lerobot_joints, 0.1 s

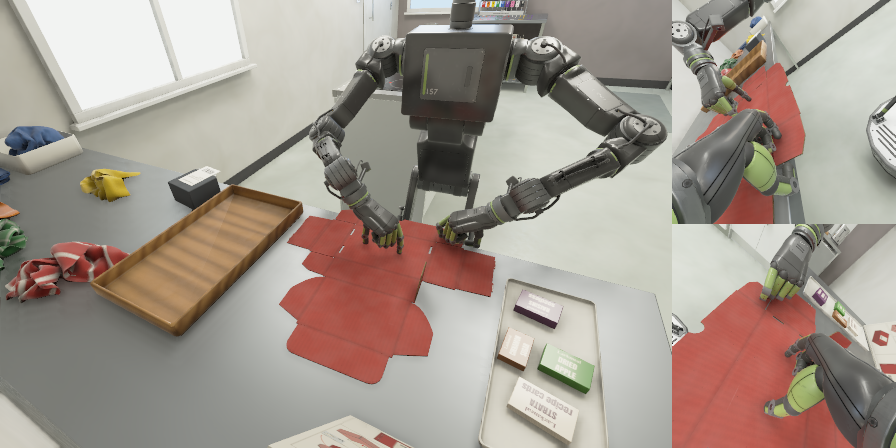R joints 52 21 -52 71 79 -73 -53, 527 -59 876, 0 0 -100, 8 100 0, 53, tips 15 1 125, 15 95 125, 6 43 73, -10 41 64, -22 40 58. L joints 57 48 -79 95 103 -46 -56, 432 116 855, 1 -13 -99, -8 99 -13, 25, tips 16 -18 107, 17 -74 107, 6 -43 75, -10 -40 66, -22 -39 60. Torso joints 469. Base. Camera 1168 131 1450, -71 -36 -60, -41 91 -6
{"right_j1.pos": 52.4, "right_j2.pos": 21.3, "right_j3.pos": -51.8, "right_j4.pos": 70.6, "right_j5.pos": 78.7, "right_j6.pos": -72.9, "right_j7.pos": -53.2, "right_grip.pos": 55, "right_thumb_x.pos": 15.0, "right_thumb_y.pos": 1.1, "right_thumb_z.pos": 124.8, "right_index_x.pos": 14.9, "right_index_y.pos": 94.7, "right_index_z.pos": 125.3, "right_middle_x.pos": 6.1, "right_middle_y.pos": 43.3, "right_middle_z.pos": 73.0, "right_ring_x.pos": -10.0, "right_ring_y.pos": 40.9, "right_ring_z.pos": 64.4, "right_little_x.pos": -21.5, "right_little_y.pos": 39.5, "right_little_z.pos": 58.3, "left_j1.pos": 56.6, "left_j2.pos": 48.1, "left_j3.pos": -79.4, "left_j4.pos": 95.2, "left_j5.pos": 103.2, "left_j6.pos": -45.9, "left_j7.pos": -56.0, "left_grip.pos": 26, "left_thumb_x.pos": 16.3, "left_thumb_y.pos": -18.5, "left_thumb_z.pos": 106.6, "left_index_x.pos": 16.6, "left_index_y.pos": -73.9, "left_index_z.pos": 106.6, "left_middle_x.pos": 6.0, "left_middle_y.pos": -43.4, "left_middle_z.pos": 74.6, "left_ring_x.pos": -9.7, "left_ring_y.pos": -40.3, "left_ring_z.pos": 66.4, "left_little_x.pos": -21.5, "left_little_y.pos": -39.0, "left_little_z.pos": 59.9, "t1.pos": 469.0, "forward.pos": 0.0, "left.pos": 0.0, "turn_left.pos": 0.0}

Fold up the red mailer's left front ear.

{"right_j1.pos": 51.7, "right_j2.pos": 21.0, "right_j3.pos": -52.6, "right_j4.pos": 69.2, "right_j5.pos": 77.9, "right_j6.pos": -72.5, "right_j7.pos": -53.8, "right_grip.pos": 56, "right_thumb_x.pos": 15.0, "right_thumb_y.pos": -0.6, "right_thumb_z.pos": 124.7, "right_index_x.pos": 15.3, "right_index_y.pos": 93.7, "right_index_z.pos": 126.1, "right_middle_x.pos": 6.1, "right_middle_y.pos": 43.3, "right_middle_z.pos": 73.1, "right_ring_x.pos": -10.1, "right_ring_y.pos": 41.0, "right_ring_z.pos": 63.8, "right_little_x.pos": -20.7, "right_little_y.pos": 39.7, "right_little_z.pos": 57.8, "left_j1.pos": 56.8, "left_j2.pos": 47.4, "left_j3.pos": -79.7, "left_j4.pos": 95.0, "left_j5.pos": 102.6, "left_j6.pos": -45.8, "left_j7.pos": -55.2, "left_grip.pos": 27, "left_thumb_x.pos": 16.3, "left_thumb_y.pos": -17.9, "left_thumb_z.pos": 107.1, "left_index_x.pos": 16.2, "left_index_y.pos": -75.6, "left_index_z.pos": 108.1, "left_middle_x.pos": 6.0, "left_middle_y.pos": -43.5, "left_middle_z.pos": 74.9, "left_ring_x.pos": -9.7, "left_ring_y.pos": -39.6, "left_ring_z.pos": 66.4, "left_little_x.pos": -21.3, "left_little_y.pos": -39.3, "left_little_z.pos": 60.3, "t1.pos": 468.5, "forward.pos": 0.0, "left.pos": -0.1, "turn_left.pos": 0.0}
